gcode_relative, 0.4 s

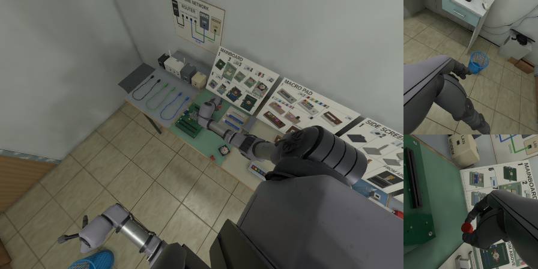R 409 -531 66, -36 -37 -86, 60 -80 9, 6, tips 14 31 124, 22 62 125, 5 44 67, -11 40 60, -27 38 54. L 501 404 166, 75 17 -65, 52 -75 41, 96, tips 15 12 123, 26 -105 124, 5 -106 125, -16 -106 122, -40 -102 103. Base. Camera 193 -45 875, 21 -29 -93, -81 -59 0

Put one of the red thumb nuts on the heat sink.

T1 G91 G1 X37.1 Y38.6 Z55.4 A18.8 B-14.6 C0.6 S0.0
T1 M100 (middle) 0.0 0.0 -2.4
T1 M100 (ring) -0.1 1.2 -2.1
T1 M100 (little) -0.2 1.1 -2.2
